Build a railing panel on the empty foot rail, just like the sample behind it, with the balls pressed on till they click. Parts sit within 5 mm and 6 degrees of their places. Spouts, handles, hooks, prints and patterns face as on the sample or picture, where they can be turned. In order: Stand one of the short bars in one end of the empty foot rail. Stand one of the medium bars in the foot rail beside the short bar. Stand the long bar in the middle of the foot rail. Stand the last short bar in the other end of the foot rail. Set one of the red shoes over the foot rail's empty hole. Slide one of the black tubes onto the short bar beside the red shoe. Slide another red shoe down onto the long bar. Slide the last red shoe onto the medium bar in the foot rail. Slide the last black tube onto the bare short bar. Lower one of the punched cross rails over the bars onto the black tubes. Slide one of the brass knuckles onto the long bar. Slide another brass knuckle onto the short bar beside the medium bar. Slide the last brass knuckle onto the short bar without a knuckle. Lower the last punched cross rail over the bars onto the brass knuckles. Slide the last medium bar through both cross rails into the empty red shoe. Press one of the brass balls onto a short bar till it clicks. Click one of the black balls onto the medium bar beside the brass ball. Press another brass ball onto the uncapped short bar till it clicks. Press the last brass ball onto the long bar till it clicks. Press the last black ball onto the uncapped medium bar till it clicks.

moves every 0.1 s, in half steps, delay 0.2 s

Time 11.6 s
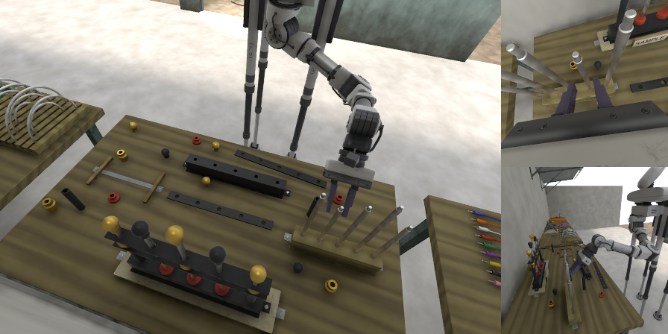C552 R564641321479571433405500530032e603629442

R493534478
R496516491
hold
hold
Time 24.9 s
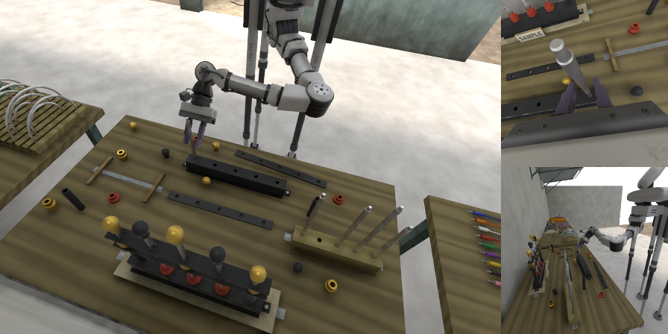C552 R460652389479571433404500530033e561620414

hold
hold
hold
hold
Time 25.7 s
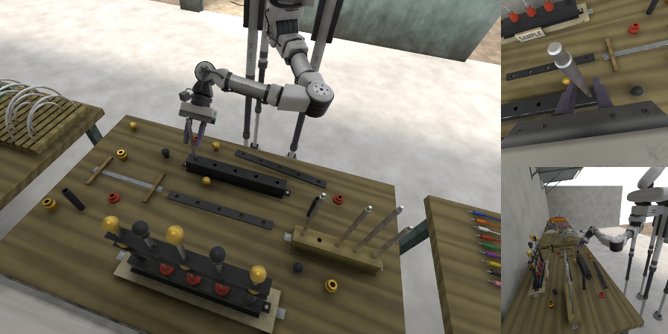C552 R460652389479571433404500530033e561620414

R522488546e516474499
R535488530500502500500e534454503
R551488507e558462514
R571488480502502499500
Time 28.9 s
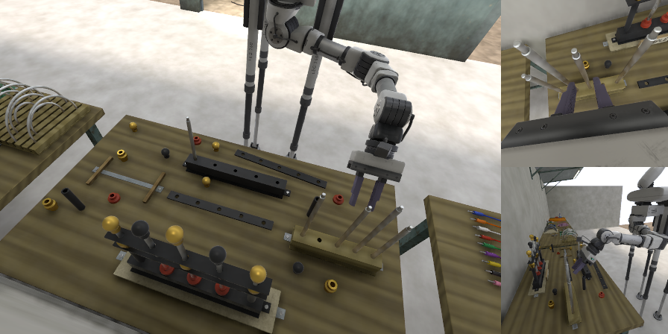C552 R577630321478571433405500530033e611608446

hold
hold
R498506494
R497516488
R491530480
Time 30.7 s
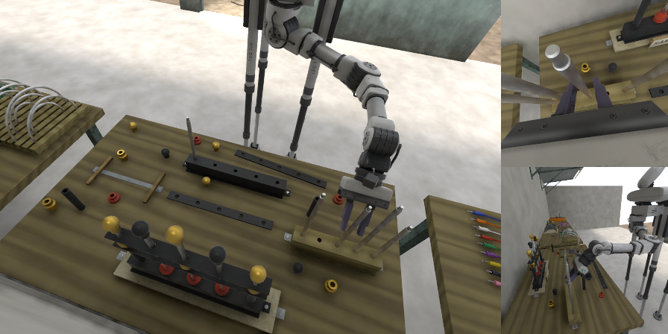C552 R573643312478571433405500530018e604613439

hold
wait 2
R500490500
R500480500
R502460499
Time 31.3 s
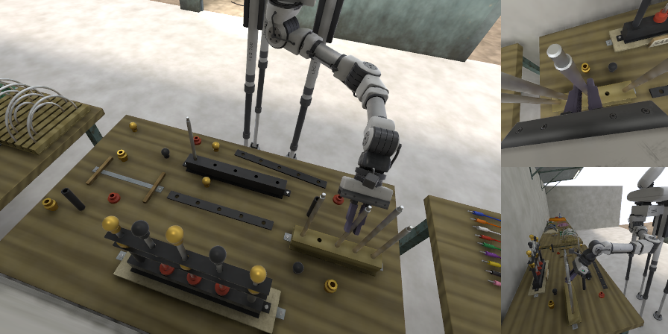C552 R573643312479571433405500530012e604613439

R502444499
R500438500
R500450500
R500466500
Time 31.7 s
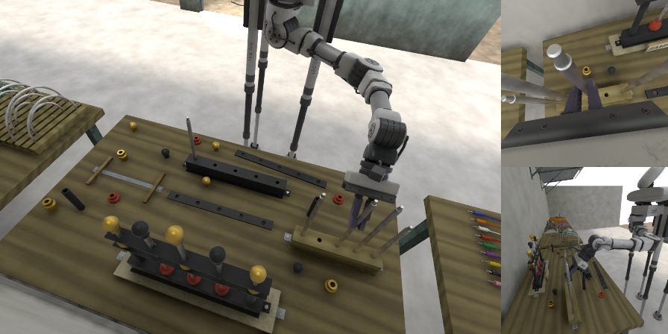C552 R573632312478571433405500530012e604608438

R500480500
R500490500
hold
hold
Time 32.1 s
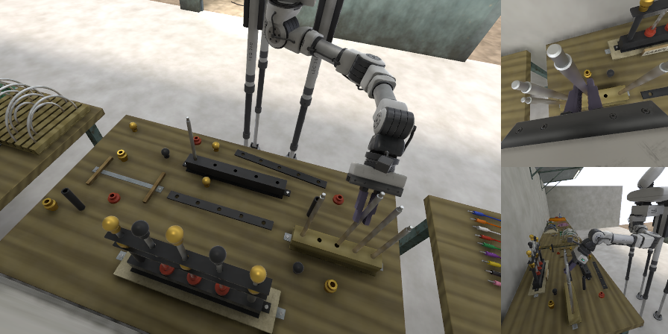C552 R573629312478571433405500530012e604606438

R498494511
R493490525
R476488543500498500500
R456490559
R437494570
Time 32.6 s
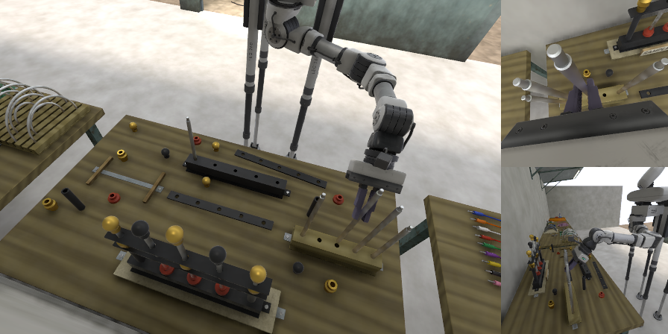C552 R571627316479571433405500530012e607605441

R427496574
R422500573498498501500
R419500570
R415498568
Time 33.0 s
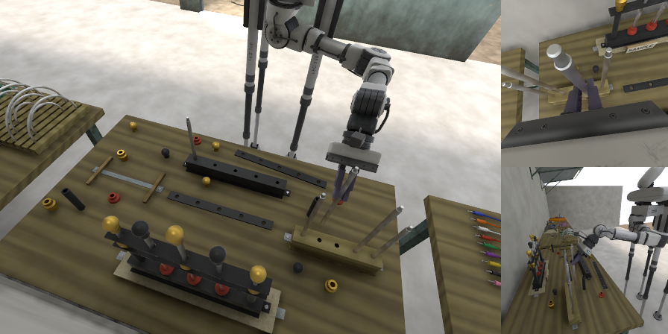C552 R559626329479571432404500529012e612604448

R415496568
R415496568498500501500
R416496565
R416496565
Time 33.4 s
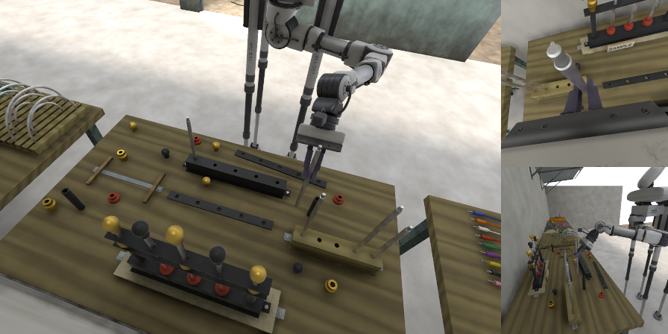C552 R539626345480570431404500528012e613602449

R414494566
R414492566
R417490567
R417490567500502500500
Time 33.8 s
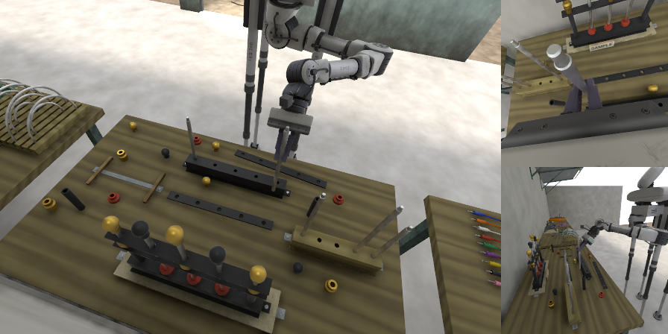C552 R521625359480570431404500528012e610600445

R414490566
R416492565
R419496563501502502500e453478457
R430502550e454480461
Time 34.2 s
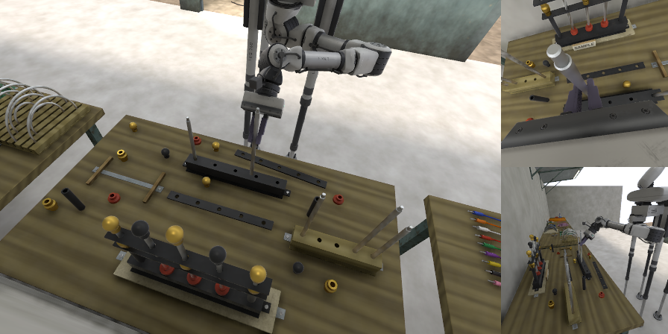C552 R504624373479570431404500529012e602596437

R446508537500502500500
R466510521
R482508510
hold
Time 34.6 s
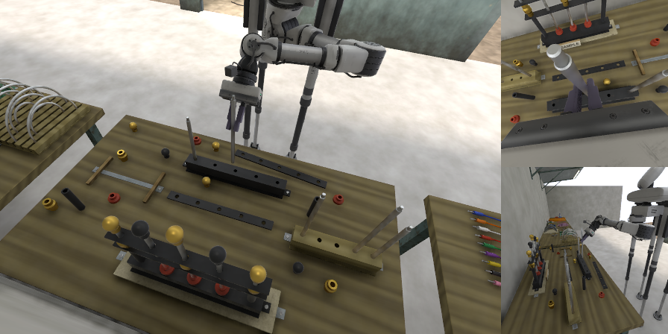C552 R492625381478570432405499530012e594593430

hold
hold
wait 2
R492500503
R481502504
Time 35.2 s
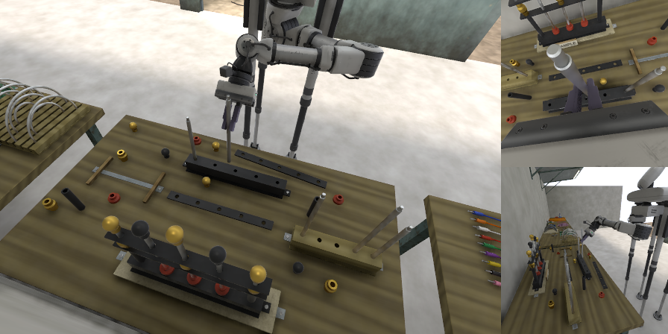C552 R491626382478570432405499530012e594593429

R465506505
R451510507
R450516508
R457520508
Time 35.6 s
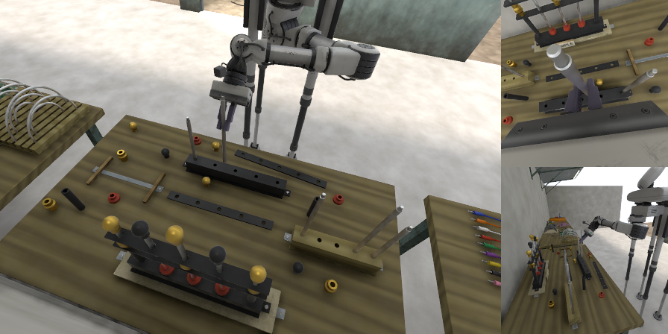C552 R483628383478570432405499530012e588593425

R473522506
R488520503
R498514501
R500510500
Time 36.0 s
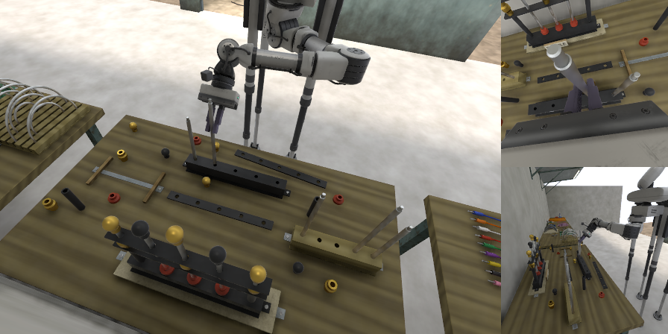C552 R478632384478570432405499530012e581595421

R500508500
R500508500
hold
hold
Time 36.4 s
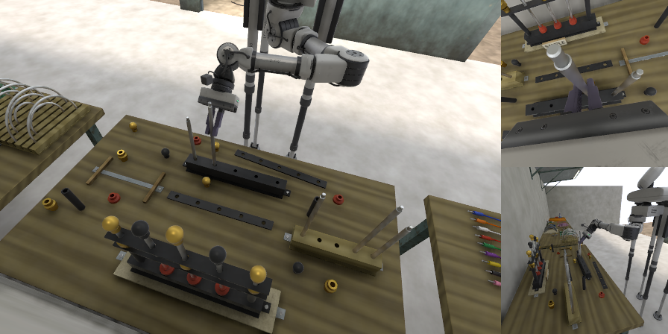C552 R478634384478570432405499530012e581596421

R500502500502500499500
hold
hold
R501498502
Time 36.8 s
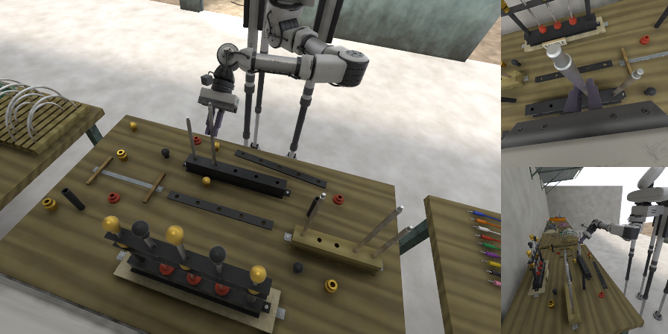C552 R478634384478570432405499530012e581596421

R501494502
R502490499
hold
R502498499
R500504500
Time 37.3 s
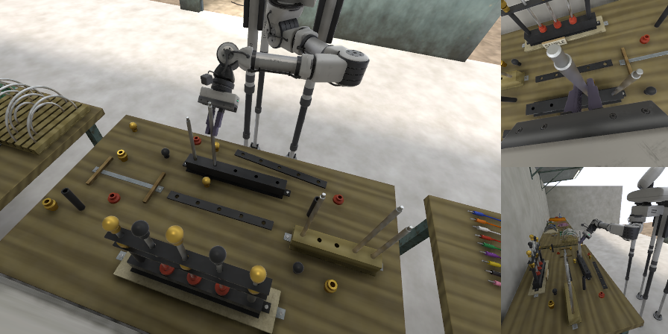C552 R479633384478571432405500530012e581595421

R500506500
R500504500
R500502500
hold
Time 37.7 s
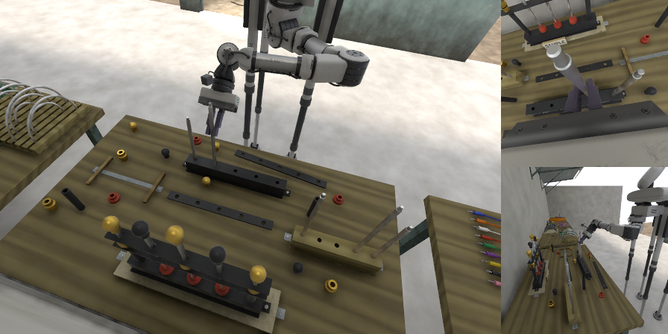C552 R479634384478570432405499530012e582596421

hold
R500508500
R501518502
R501532502
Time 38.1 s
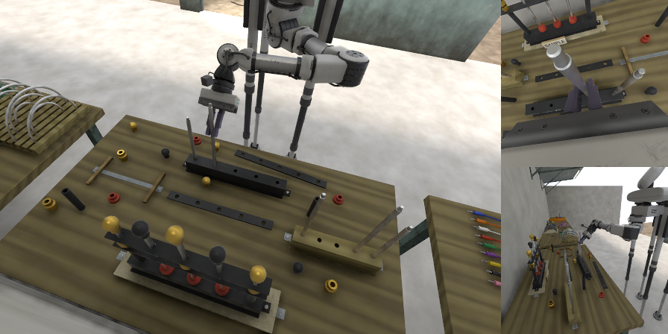C552 R479635384478571432405499530012e581596421

R501540502
R500536500
R498524501
R499512503
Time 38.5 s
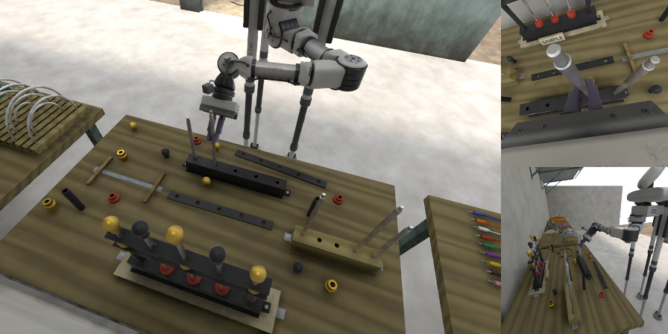C552 R479643383479570432405500530012e582600421

hold
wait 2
R500500500
R500502500
hold
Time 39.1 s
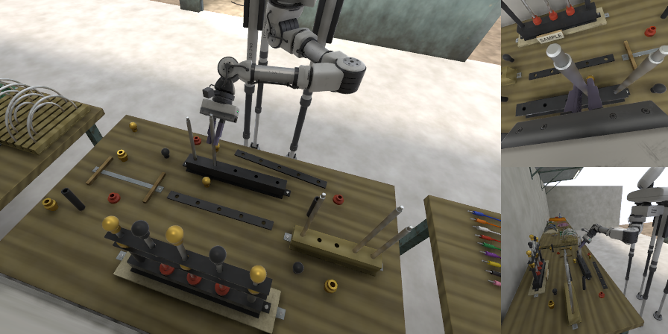C552 R479644384479570432405500530012e581601421

hold
hold
hold
R500500500500500500521
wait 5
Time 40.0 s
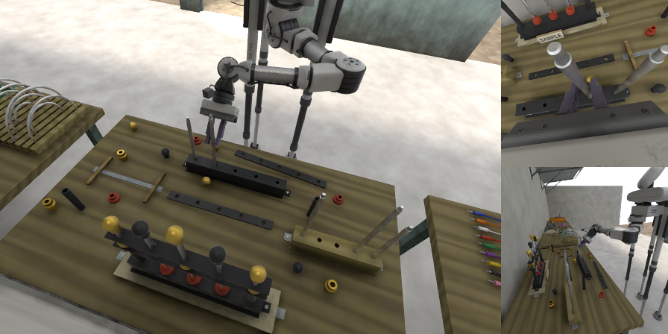C552 R479644384479570432405500530033e581601421

hold
hold
hold
hold
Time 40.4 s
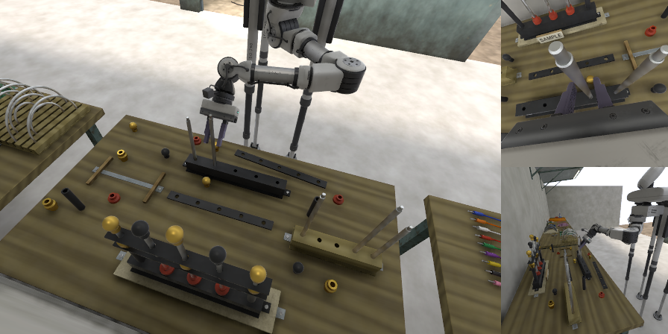C552 R479644384479570432405500530033e581601421

hold
hold
R503498512
R509494528e511492505
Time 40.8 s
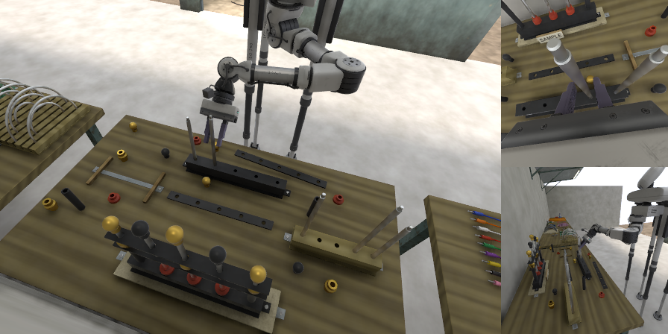C552 R479644384479570432405500530033e581601421

R517488542e516486509
R524486546
R539488529
R557488502
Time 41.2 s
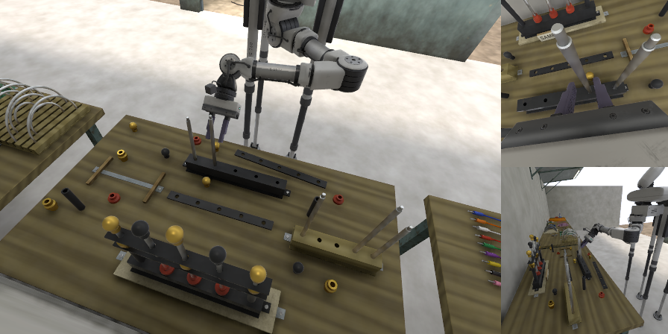C552 R481643390478570432405499530033e584600422

R577488474502502499500
R590486455
R595482444
R593480441
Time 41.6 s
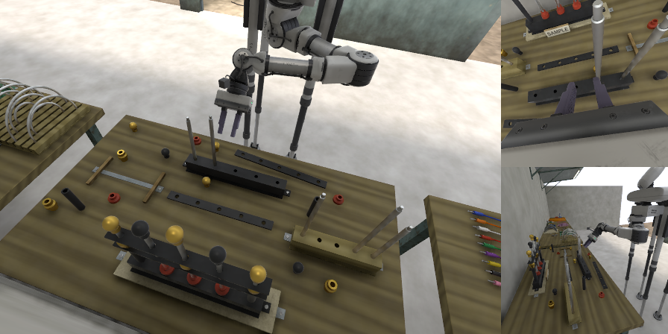C552 R494640389478571433405500531033e600599434

R591478438e557494570
R591478435e550492565
R591478435e540492558
R591478435
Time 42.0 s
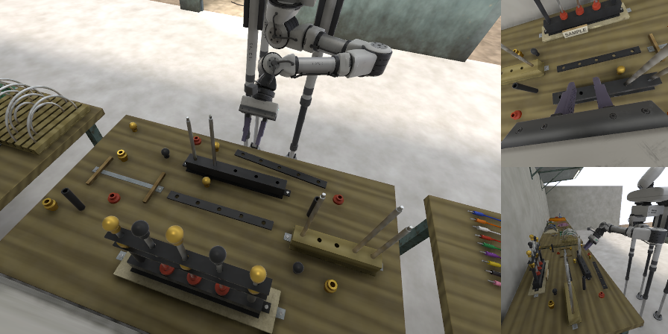C552 R514636376478571433405500531033e612598448

R590478436
R590480436
R591480435
R591480435
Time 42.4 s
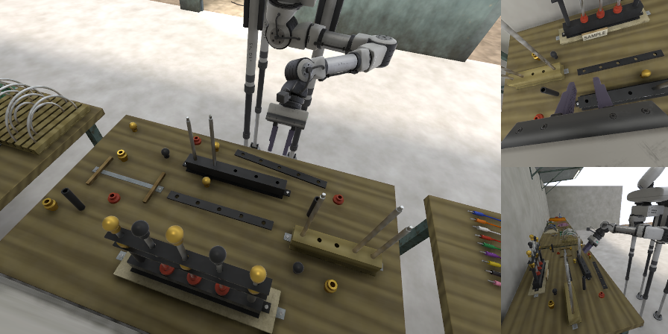C552 R535630361478571433405500531033e618598457

R590480436
R591482435
R591482435
R590482433
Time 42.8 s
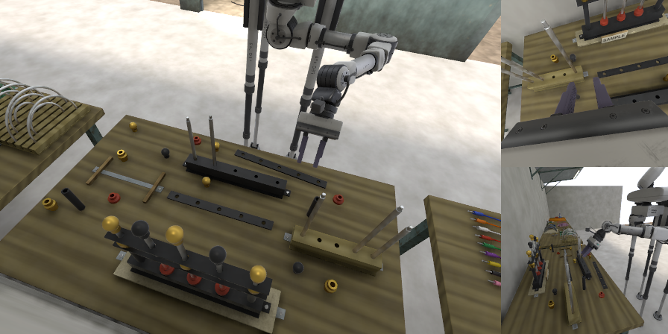C552 R554626347478571433405500531033e619598460

R587482433
R589484432
R586486431
R583488431500498500500
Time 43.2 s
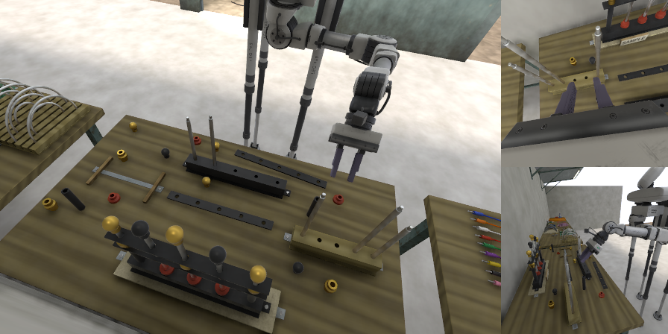C552 R571623335478570433405499531033e617599456

R567494435
R549502444
R527506465
R511506480
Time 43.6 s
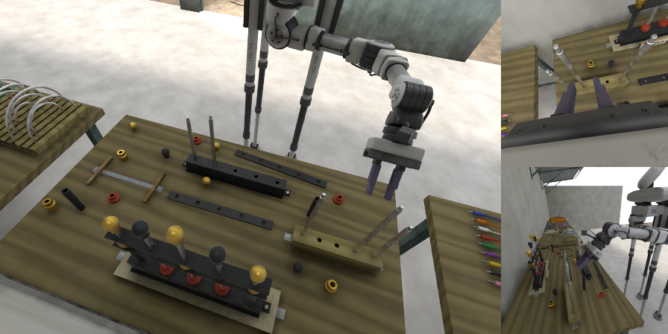C552 R586621321478571433405499530033e611600447

R502504492
hold
hold
hold
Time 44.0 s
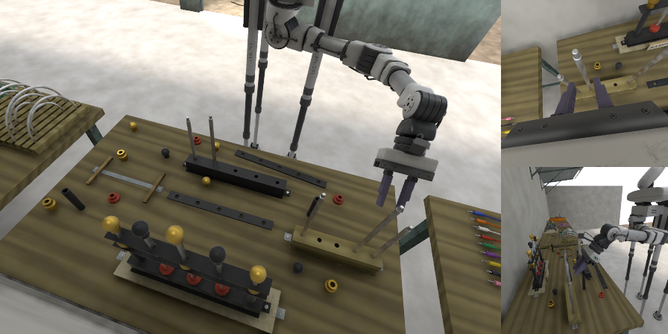C552 R589622317478570432405499530033e610600445

hold
R499506496
R498516489
R493532478
R488542472
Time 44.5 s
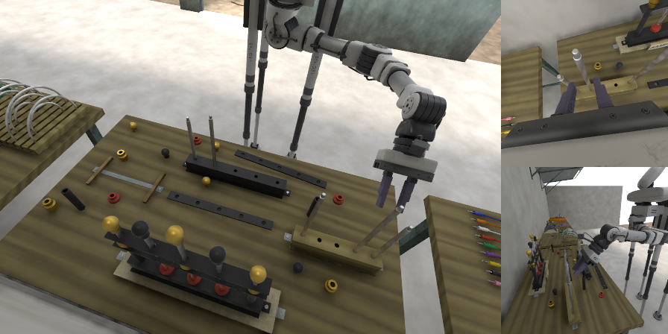C552 R589624316478570432405499530033e609601444

R486548469
R488548469
R492536474
R494522485
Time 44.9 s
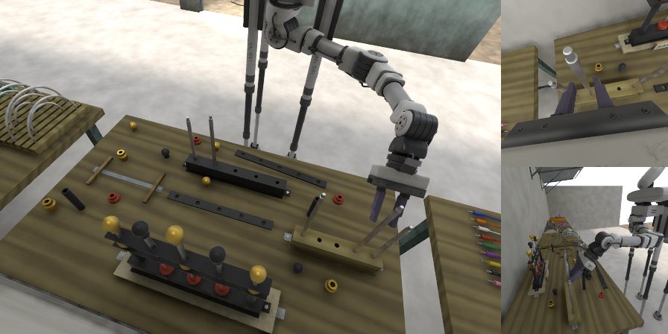C552 R586634309478570433405499530033e605605439

R497510492
hold
R500500500499500498500
R501500502499500498467
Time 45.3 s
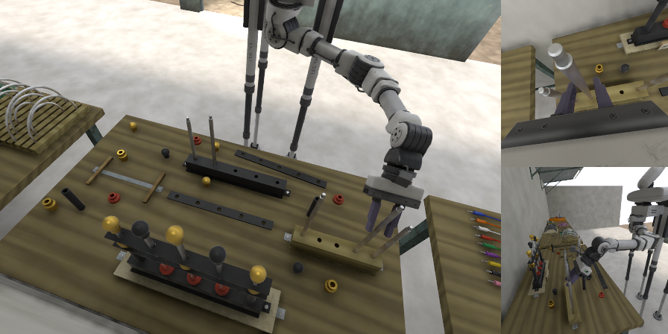C552 R585636308478570432405499530033e603607437

hold
hold
hold
hold
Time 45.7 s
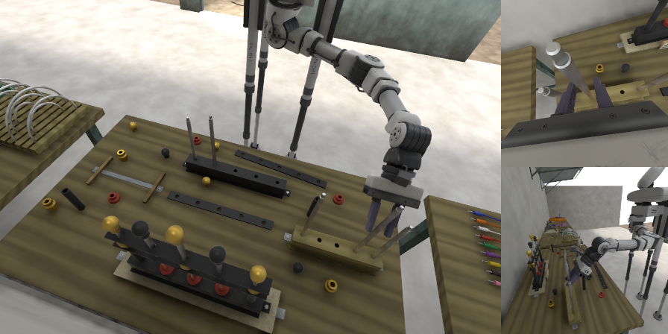C552 R586636308479570432405500530033e603607437

hold
hold
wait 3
R500490500
R500480500
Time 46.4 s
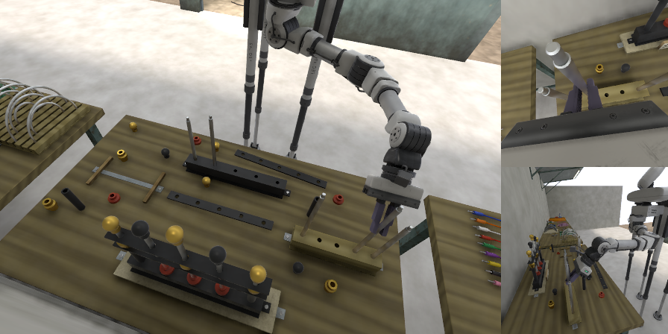C552 R586636308479570432405500530012e603607437

R499458498
R500444500
R500440500
R503448501
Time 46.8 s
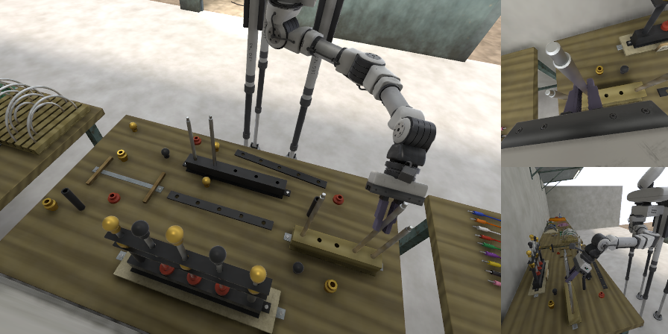C552 R585627308479570432405500530012e603603437

R502466499498500501500
R500480500
hold
hold
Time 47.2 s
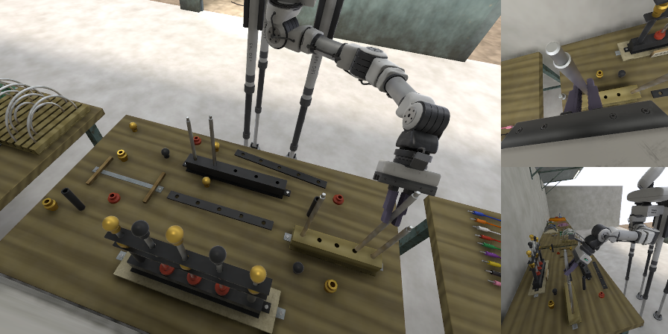C552 R586621308478570432405500530012e602599436

hold
R495494511
R485488525
R463488542
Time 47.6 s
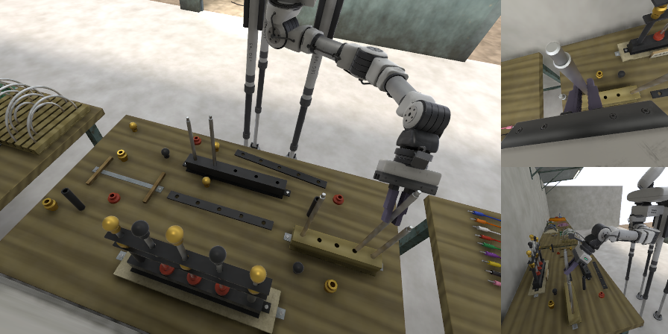C552 R585621308478570432405500530012e603599437

R440492553500502500500
R424496562
R415496568
R412496570
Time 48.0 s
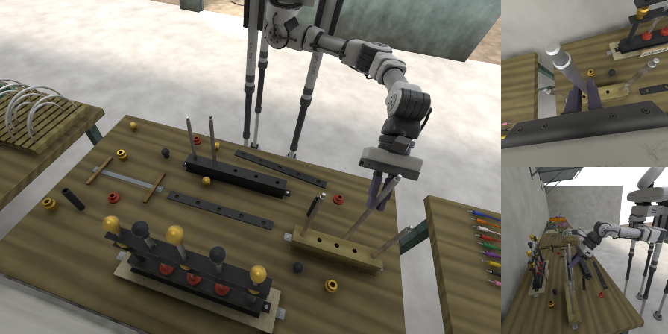C552 R572619321478570432405500531012e609597444

R413498572
R414498573501498502500
R417496577
R419496577498498501500
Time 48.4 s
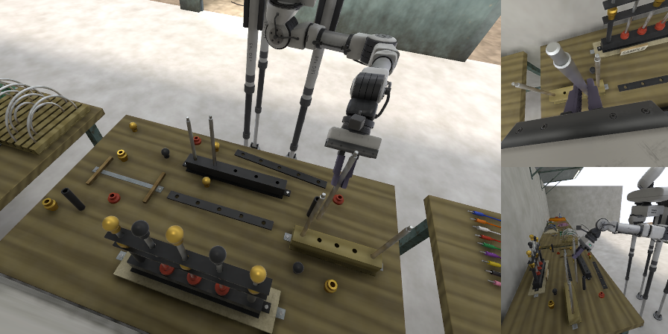C552 R556619334478570432405500530012e613594451

R419496577
R419496577
R419496577
R421494579
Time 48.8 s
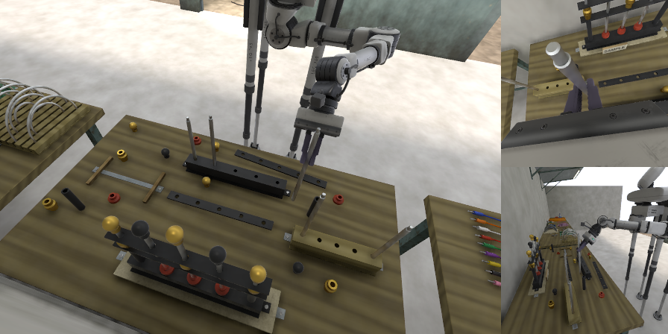C552 R537619352479569431404500529012e615590454

R421492579
R420490574500502500500
R420488571
R430494560
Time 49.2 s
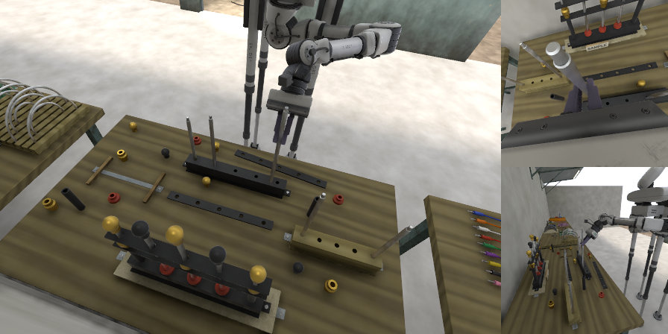C552 R523618366479569431404500530012e613585452

R444500546
R465506527
R482506512503500501500
hold
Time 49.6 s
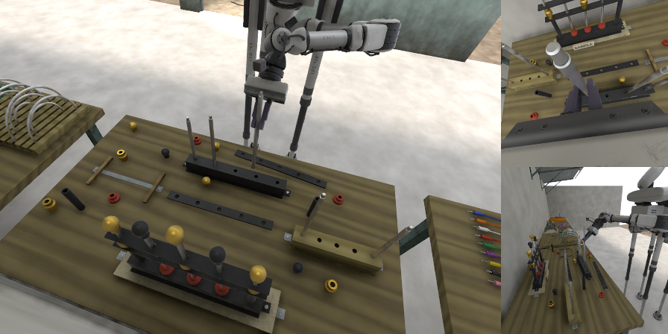C552 R510618377478570431405500530012e608582447

R498500501500500500500
hold
hold
hold
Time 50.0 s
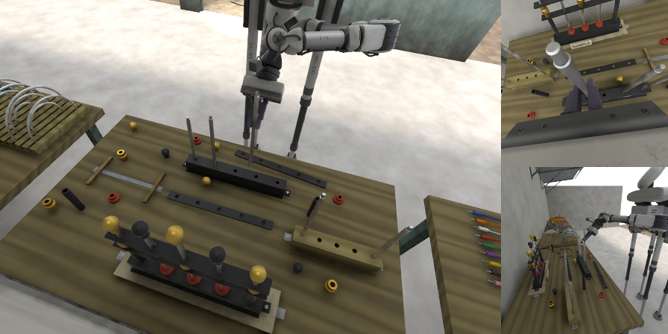C552 R510618377478570432405500530012e608582446

R493500500
R484502501
R466504504
R452508504
R450516505
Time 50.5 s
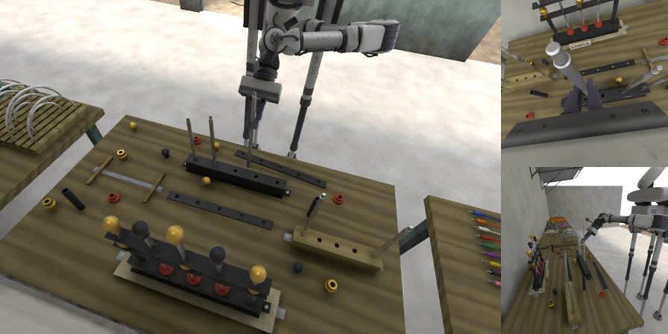C552 R505619377478570432405499530012e605581444

R457522505e469496468
R475522505
R489518502
R497514502
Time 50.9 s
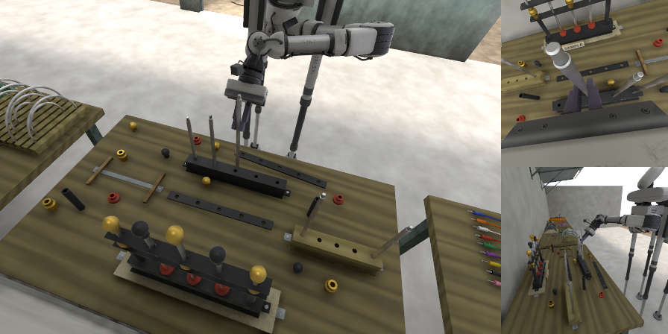C552 R498623378479570432405500530012e599581437

R498512501
R501510502
R501508502
hold
